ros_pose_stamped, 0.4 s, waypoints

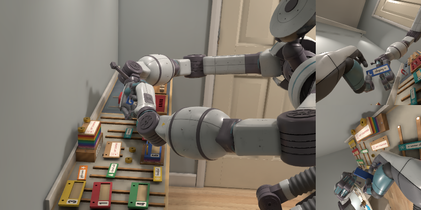R 729 139 174, -52 83 19, 28 38 -88, 10, tips 25 35 133, 27 78 135, 9 54 81. L 757 168 204, 54 -74 -40, 5 50 -86, 18, tips 24 -31 133, 26 -85 135, 9 -55 93. Base. Camera 616 1489 681, 3 -94 -35, -100 -5 4
right_pose: {position: {x: 0.7294, y: 0.1386, z: 0.1745}, orientation: {x: -0.555, y: -0.311, z: 0.039, w: 0.771}}
right_gripper: {position: 0.0104}
right_thumb: {thumb_x: 0.0245, thumb_y: 0.0355, thumb_z: 0.1332}
right_index: {index_x: 0.0269, index_y: 0.0781, index_z: 0.1350}
right_middle: {middle_x: 0.0088, middle_y: 0.0544, middle_z: 0.0814}
left_pose: {position: {x: 0.7573, y: 0.1678, z: 0.2037}, orientation: {x: -0.118, y: 0.827, z: -0.486, w: 0.257}}
left_gripper: {position: 0.0184}
left_thumb: {thumb_x: 0.0242, thumb_y: -0.0310, thumb_z: 0.1333}
left_index: {index_x: 0.0255, index_y: -0.0851, index_z: 0.1353}
left_middle: {middle_x: 0.0086, middle_y: -0.0546, middle_z: 0.0932}
base: {forward: 0.0000, left: 0.0000, turn_left: 0.000}

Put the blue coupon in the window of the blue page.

right_pose: {position: {x: 0.7399, y: 0.1273, z: 0.1866}, orientation: {x: -0.523, y: -0.264, z: 0.044, w: 0.809}}
right_gripper: {position: 0.0000}
right_thumb: {thumb_x: 0.0249, thumb_y: 0.0388, thumb_z: 0.1320}
right_index: {index_x: 0.0273, index_y: 0.0749, index_z: 0.1338}
right_middle: {middle_x: 0.0088, middle_y: 0.0544, middle_z: 0.0813}
left_pose: {position: {x: 0.7383, y: 0.1549, z: 0.2067}, orientation: {x: -0.052, y: 0.812, z: -0.517, w: 0.268}}
left_gripper: {position: 0.0189}
left_thumb: {thumb_x: 0.0242, thumb_y: -0.0311, thumb_z: 0.1337}
left_middle: {middle_x: 0.0086, middle_y: -0.0546, middle_z: 0.0933}
